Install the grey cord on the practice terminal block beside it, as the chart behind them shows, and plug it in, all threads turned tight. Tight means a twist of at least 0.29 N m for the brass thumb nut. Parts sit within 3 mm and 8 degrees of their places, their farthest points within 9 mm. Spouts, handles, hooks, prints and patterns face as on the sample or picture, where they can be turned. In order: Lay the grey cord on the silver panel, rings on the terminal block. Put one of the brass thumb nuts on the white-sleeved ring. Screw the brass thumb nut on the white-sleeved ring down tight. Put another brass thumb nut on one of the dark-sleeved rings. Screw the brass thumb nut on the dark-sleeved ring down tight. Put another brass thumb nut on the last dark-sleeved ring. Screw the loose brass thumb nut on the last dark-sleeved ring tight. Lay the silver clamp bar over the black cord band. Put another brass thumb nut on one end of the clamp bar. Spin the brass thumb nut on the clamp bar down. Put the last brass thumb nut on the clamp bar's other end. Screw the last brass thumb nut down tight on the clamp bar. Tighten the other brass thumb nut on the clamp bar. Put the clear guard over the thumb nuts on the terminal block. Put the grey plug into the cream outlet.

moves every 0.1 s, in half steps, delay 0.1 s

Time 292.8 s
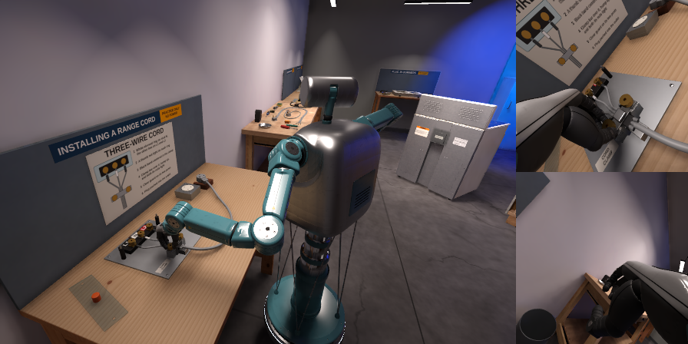C527 R610649637456577547460437567018t517523606i517570608m506544575e678572576 L424667424499600500582501443011t524466623i520435625m505445623e512620388

Lt490473488i501521492m500506496
Lt495491497i501507498m500502499
L504498507499500498500t500501500i499500500m500499500
Lt500501500i499499500
L504500507499500498500t499502500i499499500m500498500
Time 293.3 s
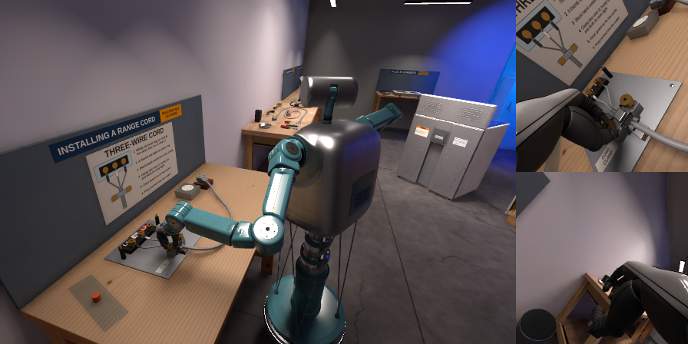C527 R610649637456577547460437567018t517523606i517570608m506544575e678572576 L424666424499600500583501444014t526468623i520433626m506444624e512620388

L504500507501498498500t499502500i500498500m500497500
L504498507501492498500t497506500i500495499m500491500
L504498507499464498500t494509500i502492499m501484501
L504498507499432498500t493507501i503494500m501483502
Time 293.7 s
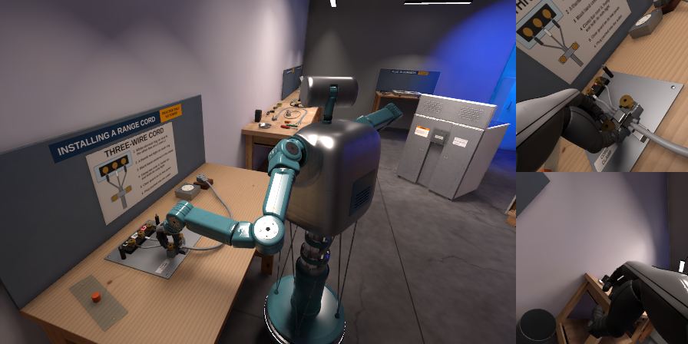C527 R610649637456577547460437567018t517523606i517570608m506544575e678572576 L424666424500600500586500449023t524472623i520429625m505438623e512620388

L501498504500414500500t494504501i503499500m501489501
L498498501501410502500t496502501i502503500m500499501
L498500501500410500500
L499500502500416500500t498500500i501502500m500503500
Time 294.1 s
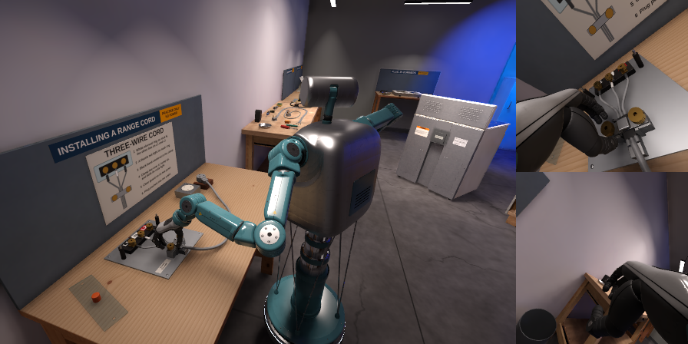C527 R610649637456577547460437567018t517523606i517570608m506544575e678572576 L425666425500600500600500507036t517478624i523427625m506426625e514626392

L498500501498444501500
L500500500498476501500t499497500i500502500m500503500
L501500498500494500500t500495500i500504500m500505500
Li500504500
